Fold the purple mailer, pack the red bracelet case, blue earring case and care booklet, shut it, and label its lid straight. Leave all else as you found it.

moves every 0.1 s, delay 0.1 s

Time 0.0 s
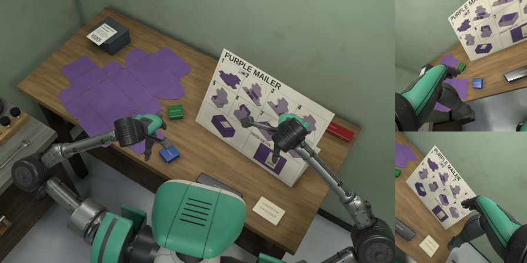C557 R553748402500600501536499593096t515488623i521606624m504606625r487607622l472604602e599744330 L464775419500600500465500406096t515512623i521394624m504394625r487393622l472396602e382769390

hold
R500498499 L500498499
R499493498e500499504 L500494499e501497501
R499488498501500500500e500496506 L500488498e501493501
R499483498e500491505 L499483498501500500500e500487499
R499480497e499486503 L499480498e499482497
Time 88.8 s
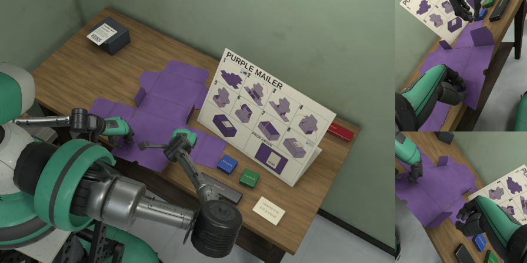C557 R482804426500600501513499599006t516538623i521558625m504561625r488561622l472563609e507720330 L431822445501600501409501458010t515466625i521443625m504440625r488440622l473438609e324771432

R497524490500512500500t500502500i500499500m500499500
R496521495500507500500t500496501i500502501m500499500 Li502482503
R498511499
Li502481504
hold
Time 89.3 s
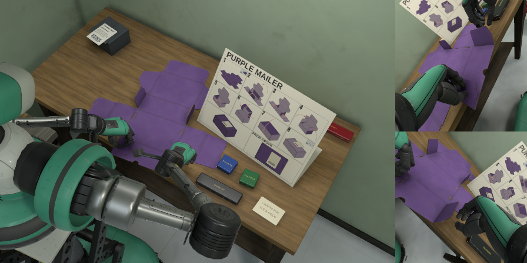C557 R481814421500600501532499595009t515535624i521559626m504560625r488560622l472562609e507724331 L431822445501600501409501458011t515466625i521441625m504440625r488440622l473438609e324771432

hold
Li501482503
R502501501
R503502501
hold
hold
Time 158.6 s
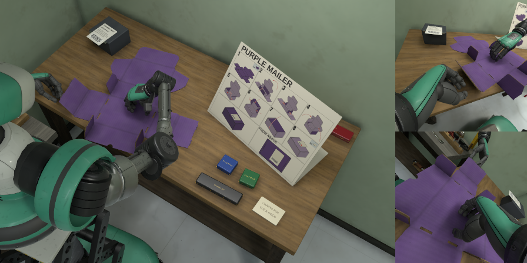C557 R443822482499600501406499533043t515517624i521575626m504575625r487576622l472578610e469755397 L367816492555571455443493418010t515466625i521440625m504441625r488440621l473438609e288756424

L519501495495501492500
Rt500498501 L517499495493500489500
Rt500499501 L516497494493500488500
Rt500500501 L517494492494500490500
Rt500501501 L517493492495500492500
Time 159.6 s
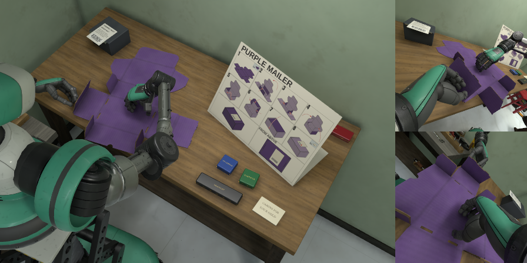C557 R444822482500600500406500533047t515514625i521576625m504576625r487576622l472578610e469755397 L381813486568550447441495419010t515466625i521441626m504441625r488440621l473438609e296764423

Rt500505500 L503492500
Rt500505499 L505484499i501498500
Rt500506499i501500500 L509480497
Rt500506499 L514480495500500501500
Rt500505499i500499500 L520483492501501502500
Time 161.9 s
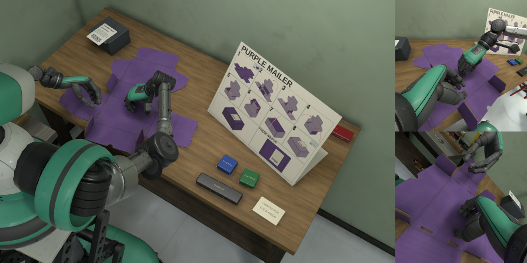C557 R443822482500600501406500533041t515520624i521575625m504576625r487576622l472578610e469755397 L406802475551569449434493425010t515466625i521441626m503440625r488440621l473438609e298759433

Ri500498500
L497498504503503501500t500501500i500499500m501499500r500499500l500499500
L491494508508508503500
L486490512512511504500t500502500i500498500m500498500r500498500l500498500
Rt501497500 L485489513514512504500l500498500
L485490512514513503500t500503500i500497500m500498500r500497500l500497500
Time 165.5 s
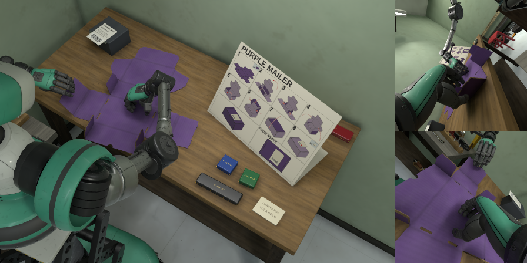C557 R443822483500600501405500533042t515518625i521576625m504575625r487576622l472578610e469755397 L376813494560579513425550544028t515475625i521432626m504432626r488431622l472429609e300764429

L502502500
Rt501495500i500499500
hold
Lt500497499i500502499m500501499r500503500l500503500
Lt500493498i500505499m500502499
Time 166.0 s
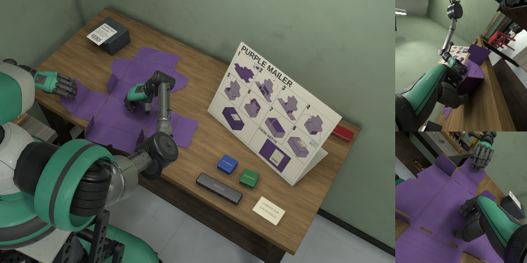C557 R443822483500600501405499533042t515518624i521575625m504575625r487576622l472578610e469755397 L377815493560579512426550544027t515475625i521432626m504432626r488432622l472430609e302765429

Lt500495500i500505500m500505500r500504500l500504500
Rm500501500 Lt500498501r500503500
Rt501496500 Lt500503501i500499500m500499500
Ri500499500 Lt500496499i500503499m500501499
Lt500498500i500502500m500503500r500502500l500503500
Li500501500m500500501r500503500
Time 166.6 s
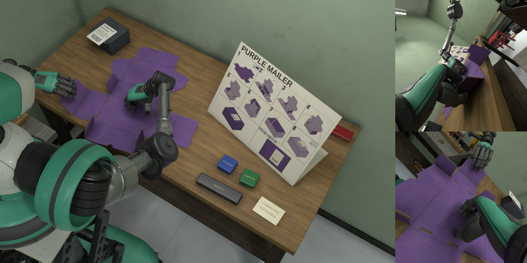C557 R443822483499600501405499533043t515518624i521576625m504575625r487576622l472578610e469755397 L377815493560579512425550544019t515470624i521437625m504435625r488437622l472434609e302764429

Lt500494499i500502500m500501500
Lt500499500i500501500m500502500
Rt500497501 Lt500498500m500502500
Ri500498500 Lt501493498i500503499m500503499
Lt501490497i500505499m500503499r500503500l500503500
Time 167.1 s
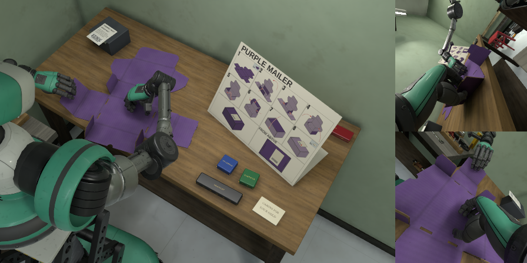C557 R443822482499600501405499533043t515518624i521576625m504575625r487576622l472578610e469755397 L377815493560579512425550544011t515466624i521439625m504439625r488439622l472437609e302764429

Lt501489497i500506499m500503499
Lt501493498i500504499r500504500l501505500
Lt500494498i500505498m500502499r500504500l501504500
Lt500494498i500506498m500502500l500504500
hold
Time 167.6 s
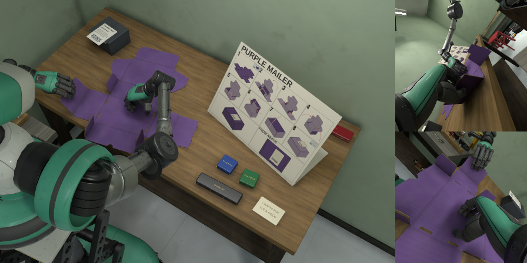C557 R443822482500600501406500533043t515518624i521576625m504575625r487576622l472578610e469755397 L377815493560579512425550544000t516458622i521443625m504442624r488444622l473442609e302764429

Lm500501500r500501500
Lt501493498i499506498m500501500r500501500
Rt500497501
Li499507498m500502500r500501500
Ri500497500 Lt501493497l500501500
L503494500502500504500t501492497i500508498r500502500
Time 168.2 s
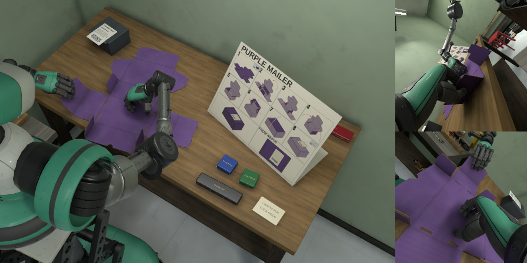C557 R443822482500600500406500533042t515518625i521576625m504576625r487576622l472578610e469755397 L377815493560579512425551544000t516458623i521443625m504444624r488446622l472444609e302764429

L507484499504500510500m500502499l500501500
L511476497504500513500
L513474496504500512500t500491497l501501500
L514475496503500509500r500502499
Rt500497500 L516476496502500506500
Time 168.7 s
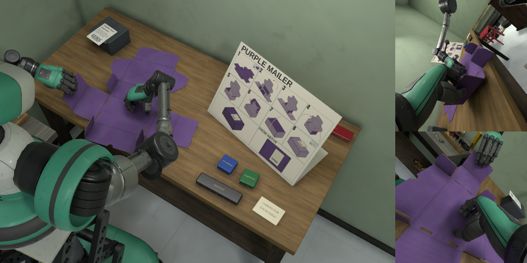C557 R443822482500600500406500533042t515518625i521575626m504576625r487576622l472578610e469755397 L382806492545587517418533546000t516458623i521444625m504445624r488447622l472446609e296760430

L518478495501500504500
L519480494501500503500
Rt500498500 L521483493
L523486493
L524488492500500500500
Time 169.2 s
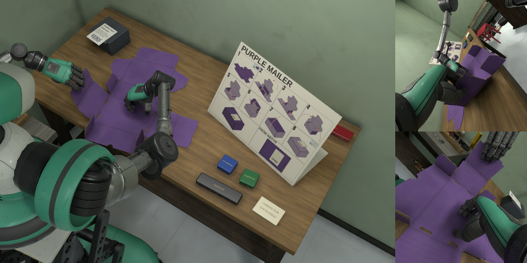C557 R443822482500600500405500533043t515518624i521575625m504576625r487576622l472578610e469755397 L391796488540590519416527547000t516458623i521444625m504445624r487447622l473446609e296757433

L525492492500500499500e508502506
L520495494t500489496l500502499
Rm500499500 L510498497
Lr501504498
Lt501489496m500502500
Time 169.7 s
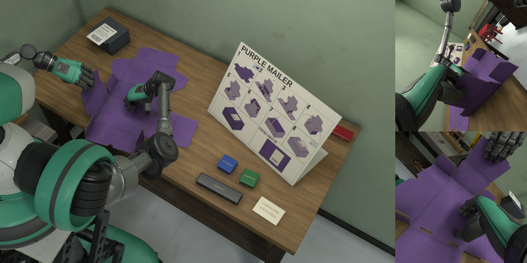C557 R443822482500600501405499533043t515518624i521575625m504575625r487576622l472578610e469755397 L400793485540589519416527547000t515459623i521445625m504445624r487446622l472445609e300758436

Rt500499500
L495502503499500498500t502478490i499512495m501505498r501505498
L483505507498500495500t505466480i498519491m501509496r501507497l501503499
Rm500501500 L475508510497499493500t506462476i498522489m501510495
L474511510497499492500r501507497
L477512509497500493500i495523488
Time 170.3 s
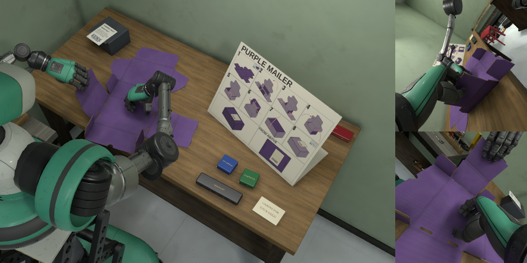C557 R443822482499600501405499533042t515518624i521575625m504575625r487576622l472578610e469755397 L394794487546587517418534547000t517457623i524445625m505446625r488447622l473446609e297758433

L480513508497500493500
L485511507498500494500t502480491i499512495m500505498r500503499l499500500
L490507505498500496500t501500500i501500500m500500501r500499500l500499500
Rt501500501 L495504503t500501500i501499500m500499500l500498500
L497503502499500499500t500501500i500499500m500498500r500498500l500498500
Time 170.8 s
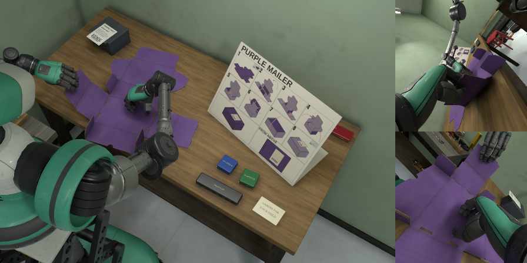C557 R443822482499600501406499533043t515518624i521575625m504576625r487576622l472578610e469755397 L385800491556582514423545545000t517458623i522444625m505446625r488448622l473447609e297761429

L498502502499500499500t500499499i500501499m500500499r500499500l500499500
L498502502499500499500t500499499i500501499m500500499r500499500l500499500
L495498503500500499500t499505500i500495500m500495500r500493500l500493500
L491490504500500499500t498512501i500490500m500491501r500491499l498487501
L487482503498498500500t498509501i499493500m500494501r500492500l500492500
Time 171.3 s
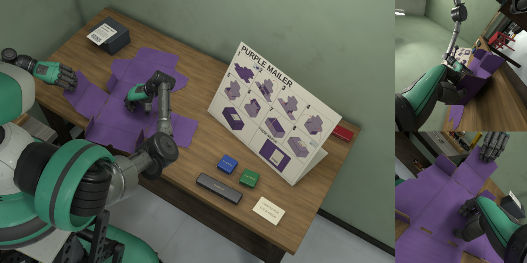C557 R443822482500600500405500533042t515518625i521576626m504576625r487576622l472578610e469755397 L383800492558580513424548545003t517461623i523442625m505443624r488444622l473444609e297761429

L485476501496496502500t499509501i499495500m499493500r500492500l500492500
L486479497493493505500r500494500l500495500e478482496
L491488492490491507500i499498500m499496500l500495500e477481494
Rt500499500 L495495488489489508500t500503500i499498500m500498500r500498500
Ri499496499 L497498487489488508500
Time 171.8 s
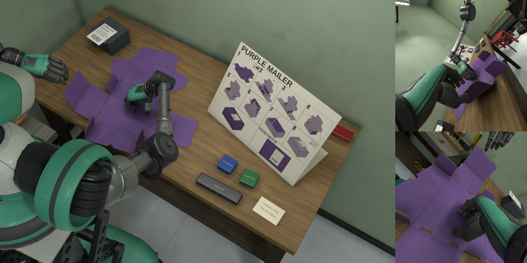C557 R443822482500600500405500533042t515518625i521576626m504576625r487576622l472578610e469755397 L375791490552585510418547533025t515473624i521433625m504433625r488432621l473430609e288754427

L498498487489488508500m500499500r500499500l500499500
L498498487489488508500m500499500
Ri500501500m500499500 L498498487488488508500t500501500i500499500m500499500r500499500l499499500
Ri501503501 L498499487488488508500m500499500r500499500
L498499487489488508500t500501500i500499500m500499500r500499500l500499500
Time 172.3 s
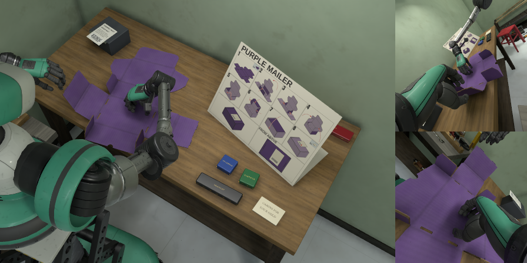C557 R443822482500600500405500533041t515519624i520572625m504576625r487576622l472578610e469755397 L373790482537593502407537504029t515475624i521431625m504431625r488431621l473428609e278743424

Ri501503501 L497499487489489508500m500499500r500499500
Rt500498500m500499501 L498498487488489508500t500502500i500499500m500499500r500499500l500499500
L498498488488488508500
Ri500504500 L497499488489488508500i500499500m500499500r500499500l500499500
L497499488489488508500
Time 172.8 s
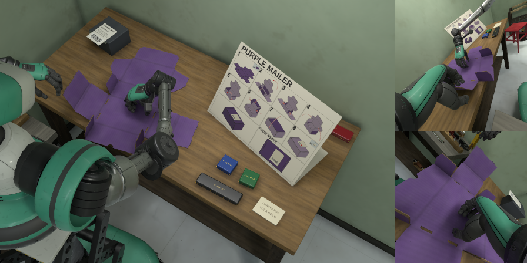C557 R443822482500600501406500533040t515519624i521573625m504575625r487576622l472578610e469755397 L371789475523597489405520477032t515477624i521430625m504430625r488429622l473427609e273729426

L498500490491491506500
Ri500503501 L499500496495495503500
Rt500498501
Ri500502501
Rt500497500
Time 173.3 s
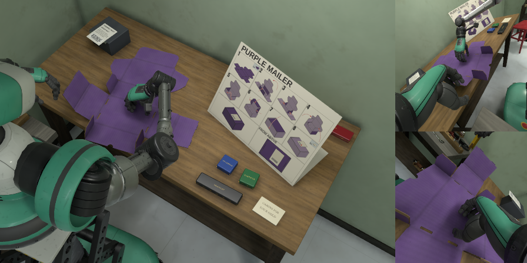C557 R443822482499600501405499533042t515519624i521576626m504575625r487576622l472578610e469755397 L370789470517596480408509462033t515477624i521429625m504429625r488428622l473427609e272720428

Ri500501500 L506503497501497501500t500501500i500499500m500499500r500499500l500499500
L516508491503490503500
L524512486505485504500t500502500i500498500m500498500r500498500l500498500
L527512484506484503500m500499500
Rm500501500 L527512484506483503500m500499500
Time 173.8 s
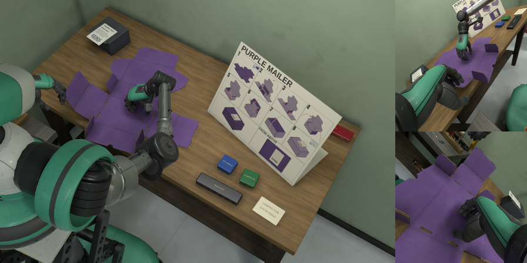C557 R443822482499600501406499533042t515518624i521576625m504575625r487576622l472578610e469755397 L376793466516598487414507449036t515479624i521427625m504427625r488427622l473425609e273725428

Rt499498501i501501500 L527512485506482503500
L527512486506481504500t500502500i500499500m500498500r500499500l500499500
L527513485506481504500m500499500
L528514484507482503500i500498500m500499500r500498500l500498500
L528515484508483503500i500499500m500499500r500499500
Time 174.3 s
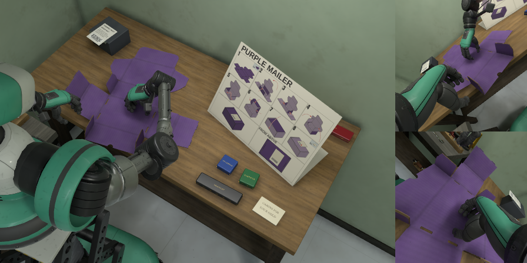C557 R443822482500600500406500533042t515518624i521576625m504575625r487576622l472578610e469755397 L390799458512599502435510425040t515481624i521426625m504426625r488426622l473424609e284756417

L527517483509484501500i500499500r500499500
L526519482512486498500
Ri500499500 L524520482514489496500
L521520484516492494500
L517523486516495493500e511506476
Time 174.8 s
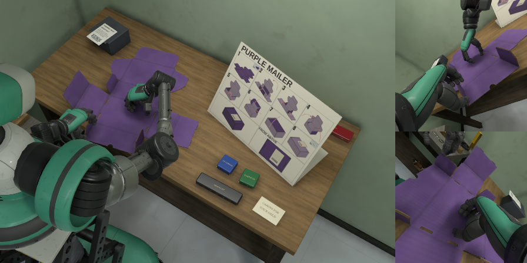C557 R443822482500600500406500533042t515519625i521576625m504575625r487576622l472578610e469755397 L404808450513596526457529414041t515481624i521425625m504425625r488424622l473422609e303775399

L515528490514497494500e510504484
L512532496510498495500
L508534502
L505529509
Ri500498500 L505518516
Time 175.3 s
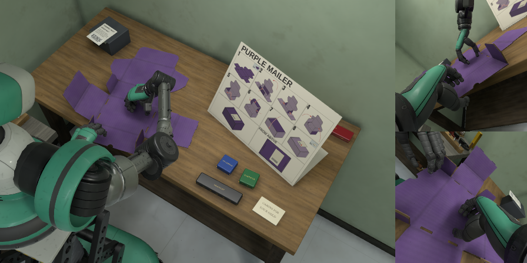C557 R443822482500600500406500533042t515519625i521576625m504575625r487576622l472578610e469755397 L410824448519588543464547420041t515481624i521425625m504425625r488424622l473422609e309778391

Rm500501501 L505508517
Rt499497500 L503503510500500500500
hold
hold
Rm500502501 L501488503
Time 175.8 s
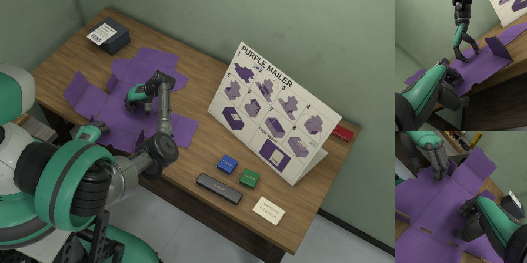C557 R443822482500600501406500533042t515518624i521576625m504575625r487576622l472578610e469755397 L412827453519588544464548420041t515481624i521425625m504425625r488424622l473422609e312779394

L502475506
L504469511e500500508
Ri499498501 L506471516t500498500e503501512
L508474521
Rt499498500m501503500 L509477524t501495500r500502500l500502500
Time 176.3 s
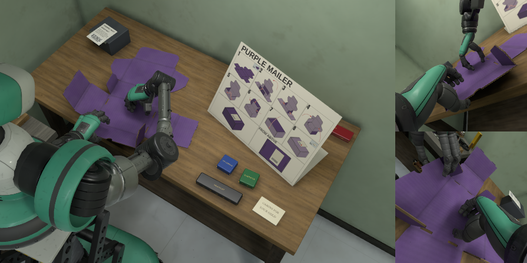C557 R443822482499600501406499533043t515517624i520575626m504575626r487576622l472578610e469755397 L413815457519588543464547420048t514488624i521425625m504425625r488424622l473422609e312779396

Rt500499500 L510483526499499501500t501488499i500504499m500502499r500506500l500505500
Ri501499500 L509491526496497501500t501484498i500506499m500503499r500505500
Rt501500500m500499500 L508498520492493502500t501487499i500503500m500501500r500501500l499501500
Rm499498500 L506504513489490503500t501497500i500496501m500497501r500495500l499495500
Ri501499500 L505507507487488504500t501505501i500493501m500495501r500492500l500493500e529505503
